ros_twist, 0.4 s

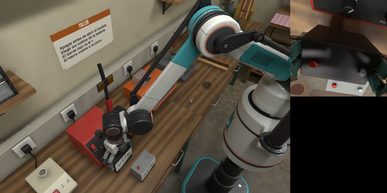R 483 508 104, 0 0 -100, 0 -100 0, 110. Camera 142 773 930, 41 -56 -72, -80 -59 0

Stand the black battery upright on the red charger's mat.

twist: {linear: {x: 0.001, y: 0.000, z: 0.016}, angular: {x: 0.00, y: 0.00, z: 0.00}}
gripper: {position: 0.100}
